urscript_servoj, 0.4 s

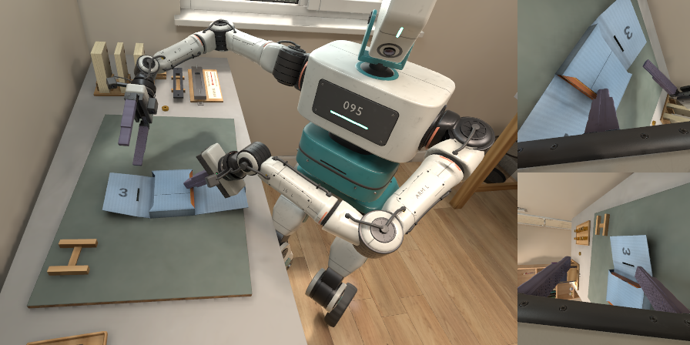R joints 107 102 -114 102 -40 42 23, 481 -418 931, 68 56 -47, -36 -30 -88, 128. L joints 67 -6 -80 85 61 -55 97, 402 -285 854, 12 -70 -71, 11 -70 71, 0. Torso joints 286. Base. Camera 834 210 1504, -62 -40 -67, -62 78 11
servoj([1.8597, 1.7780, -1.9870, 1.7765, -0.6943, 0.7415, 0.3936]) # right
rq_move(0) # right
servoj([1.1760, -0.1023, -1.3926, 1.4750, 1.0618, -0.9567, 1.6890]) # left
rq_move(255) # left
set_torso([0.286])
set_base([0.000, 0.000, 0.0000])

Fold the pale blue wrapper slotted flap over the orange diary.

servoj([1.8323, 1.6106, -2.0994, 1.4808, -0.4179, 0.7870, 0.1082]) # right
servoj([1.1742, -0.1037, -1.3947, 1.4673, 1.0644, -0.9556, 1.6837]) # left
rq_move(254) # left
set_base([0.000, 0.000, 0.0003])
